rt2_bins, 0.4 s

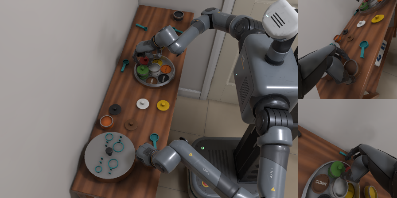R 530 -234 94, 1 2 -100, 93 -37 0, 27, tips 16 16 123, 26 76 125, 6 43 69, -13 41 62. L 496 249 45, -1 1 -100, -70 72 1, 36, tips 17 -9 124, 26 -79 125, 6 -44 75, -13 -40 67. Base. Camera 492 737 1209, 1 -56 -83, -100 -1 0

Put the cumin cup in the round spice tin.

0 116 98 131 126 129 214 122 128 121 128 128 136 128 128 128 130 128 128 130 128 128 129 128 128 129 203 129 118 127 127 139 126 128 128 126 128 128 126 128 128 128
